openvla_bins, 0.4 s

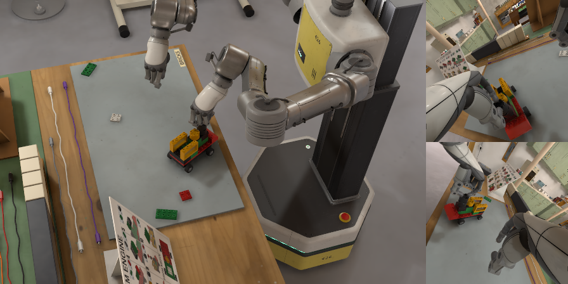R -172 -198 1940, -4 65 76, -23 74 -64, 12, tips 16 31 122, 18 71 124, 7 47 80, -11 44 71. L -34 -64 1864, -4 64 76, 66 -56 50, 6, tips 17 -35 123, 18 -66 124, 7 -48 68, -11 -46 60. Base. Camera 1518, 4 -65 -76

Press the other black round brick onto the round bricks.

128 128 128 128 128 128 29 128 128 128 128 128 128 128 128 128 128 128 128 128 129 130 128 128 128 0 128 128 128 128 128 128 128 128 128 128 128 128 128 128 128
